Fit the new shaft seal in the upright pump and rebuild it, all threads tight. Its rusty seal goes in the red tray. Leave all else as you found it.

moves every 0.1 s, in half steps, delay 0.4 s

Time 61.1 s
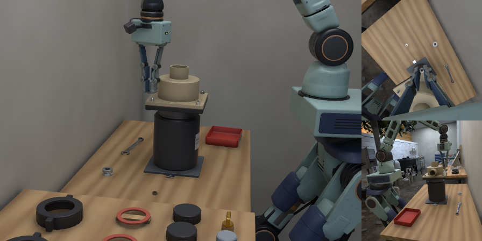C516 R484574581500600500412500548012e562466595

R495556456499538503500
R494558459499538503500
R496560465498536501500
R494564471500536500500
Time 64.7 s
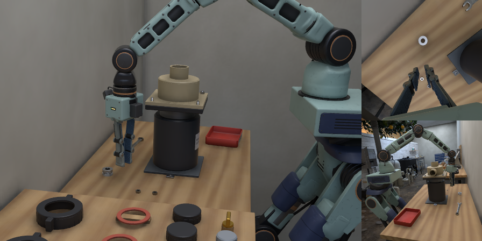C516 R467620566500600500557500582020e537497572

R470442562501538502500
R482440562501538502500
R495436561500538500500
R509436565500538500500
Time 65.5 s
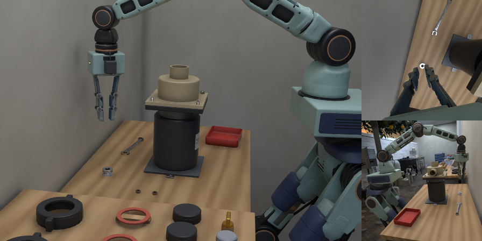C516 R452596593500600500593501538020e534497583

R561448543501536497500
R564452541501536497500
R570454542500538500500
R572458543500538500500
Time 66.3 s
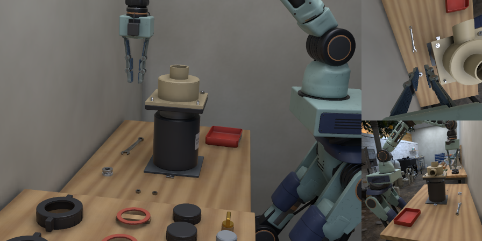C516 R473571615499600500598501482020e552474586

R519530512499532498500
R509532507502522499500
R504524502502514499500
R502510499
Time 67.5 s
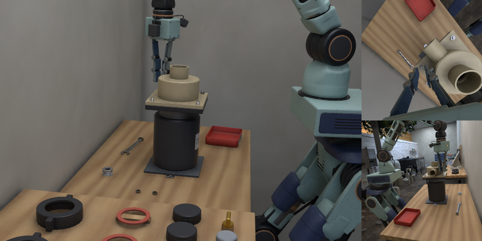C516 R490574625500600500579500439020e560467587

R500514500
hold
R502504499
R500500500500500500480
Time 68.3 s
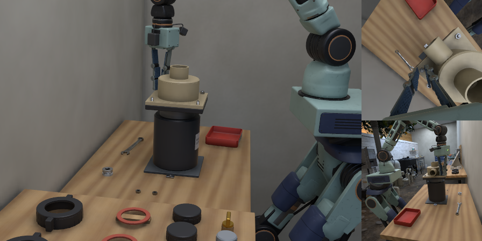C516 R490581625500600500579500438020e557469587

R500500500500456500500
R500500500500418500500
R500500500500400500500
R500500500500394500500
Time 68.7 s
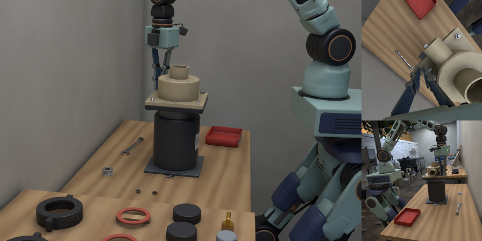C516 R490581625500600500579500439012e557470587

R500500500500396500500
R500500500500396500500
R500500500500396500500
R500500500500396500500
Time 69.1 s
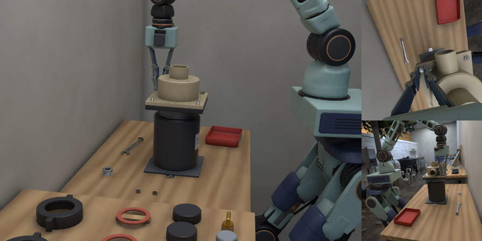C516 R490581625500600500600500495012e559468591

R500500500499394498500
R500500500499396498500
R500500500500394500500
R500500500500396500500
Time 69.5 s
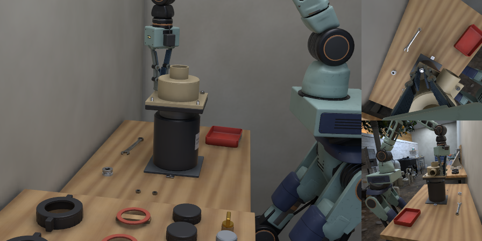C516 R490581625499600500575500567012e561467596

R500500500500396500500
R500500500499398498500
R500500500499396498500
R500500500500396500500
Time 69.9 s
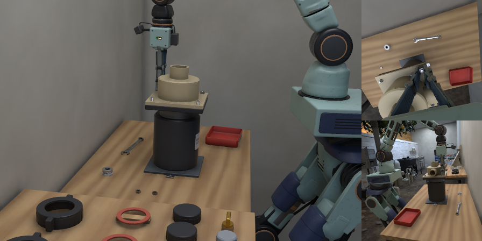C516 R490581625500600500505500600012e562466601

R500500500500396500500
R500500500500394500500
R500500500500396500500
R500500500499396498500
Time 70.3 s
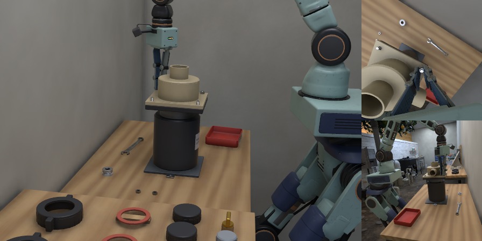C516 R490581625500600500434500575012e563466607

R500500500499396498500
R498500501498400501510
R498500501498438501508
R498500501500478500500
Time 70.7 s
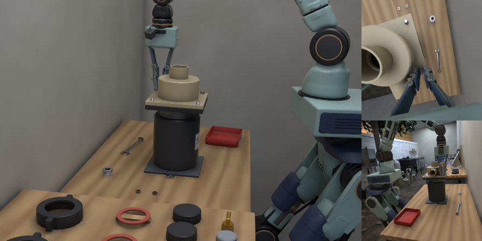C516 R490581625500600500400500507012e565466612

hold
hold
hold
hold
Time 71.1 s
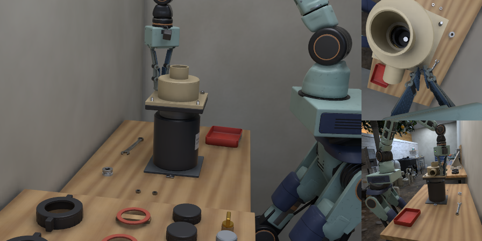C516 R490581625500600500412500452012e566467616

R502502499
R502502499500508500500
R500500500500546500500
R500500500500586500500
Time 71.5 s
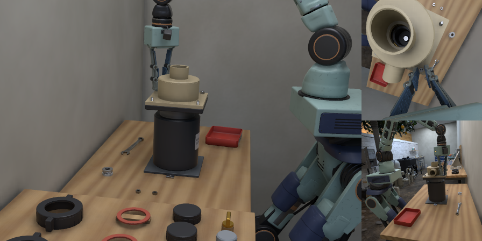C516 R490581625500600500413500451020e565467616

R500500500500604500500
R500500500500608500500e495496468
R500500500500608500500
R499500498500608500500
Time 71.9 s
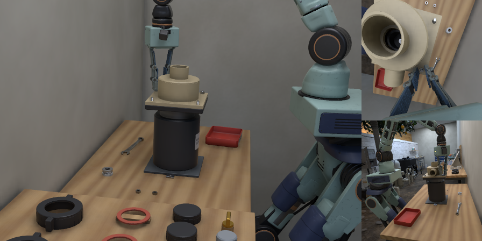C516 R490581625500600500404500473020e565467615

R500500500500608500500
R500498500500606500500
R500498500500608500500
R500500500500606500500
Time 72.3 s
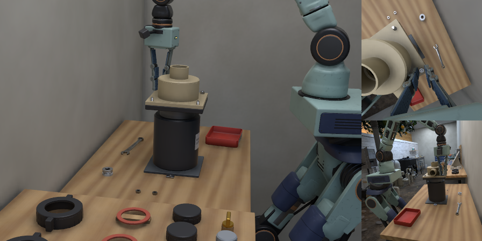C516 R490581625500600500414500550020e564466609

R500502500500608500500
R500500500500608500500
R500500500500606500500
R500500500500606500500
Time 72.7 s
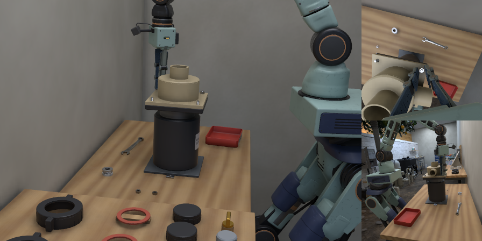C516 R490581625499600500476500597020e563466604

R502500499500606500500
R502500499500608500500
R500500500500608500500
R498500501500606500500
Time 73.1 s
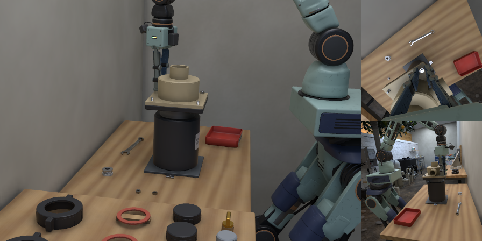C516 R490581625499600500553501585020e561466599

R498500501500608500500
R500500500500608500500
R502500499500608500500
R502500499500606500500
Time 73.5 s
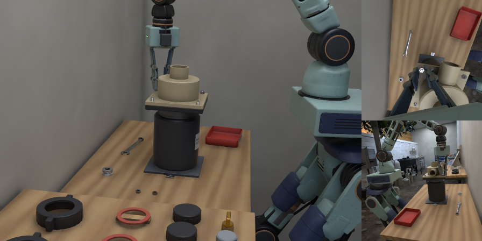C516 R490581625499600500598501520020e560467594

R500500500500608500500
R498500501500608500500
R500500500500606500500
R500500500500598500500e487518463
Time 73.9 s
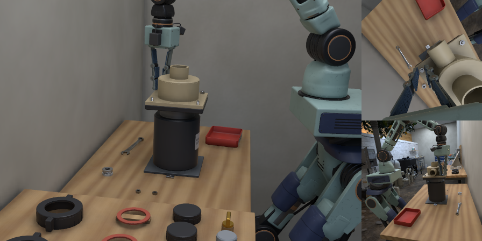C516 R490581625500600500582500443020e558469588

R500500500500564500500
hold
hold
hold
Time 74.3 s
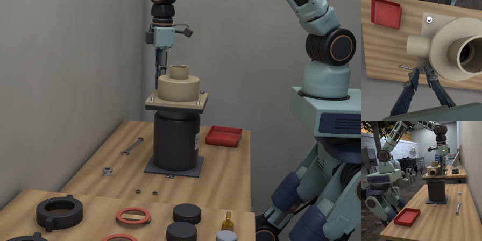C516 R490581625500600500516500401020e556471582

R500502500500500500480
hold
R500500500
hold
hold
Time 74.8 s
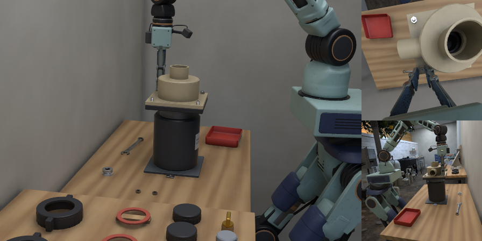C516 R490581625500600500498500400020e555473579

hold
R500498500502492499500
R500498500502454499500
R500498500500414500500
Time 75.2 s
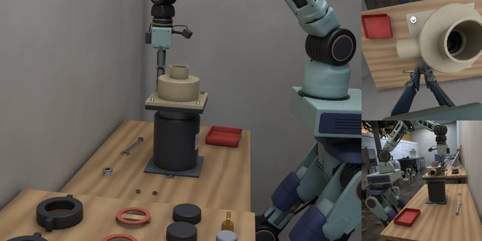C516 R490581625500600499498499400012e555473579

R501498502498396501500
R501500502500396500500
R500500500500394500500
R500500500500394500500
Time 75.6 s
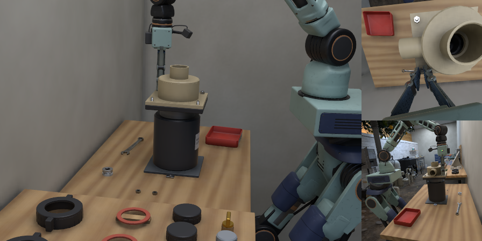C516 R490581625500600500512500401012e555473579

R500500500500392500500
R500500500499392498500
R498500501499394498500
R500500500499392498500
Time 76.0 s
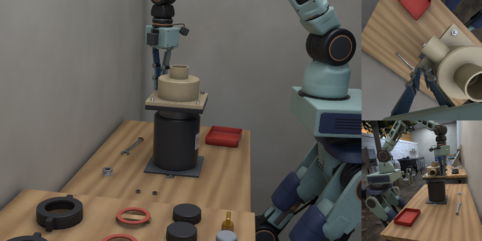C516 R490581625500600500579500439012e558469586

R500500500500394500500
R500500500498392501500
R500500500498394501500
R500500500500394500500
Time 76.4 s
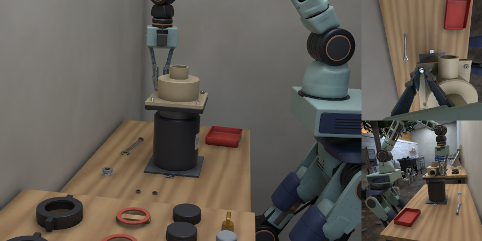C516 R490581625500600500599500515012e559468593

R500500500500392500500
R500500500500390500500
R500500500500394500500
R500500500500394500500
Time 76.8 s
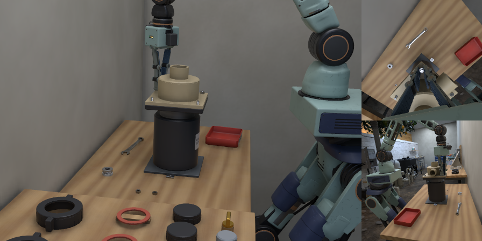C516 R490581625499600500559500581012e561466598

R500500500500394500500
R500500500499394498500
R500500500499394498500
R500500500500394500500
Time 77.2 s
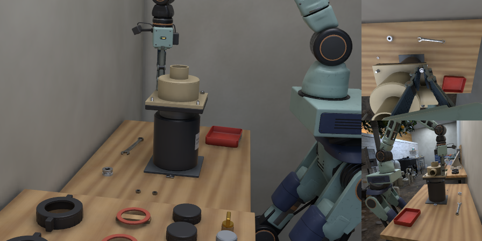C516 R490581625499600500481500598012e563466604

R500500500500392500500
R500500500500392500500
R500500500500392500500
R500500500500402500510
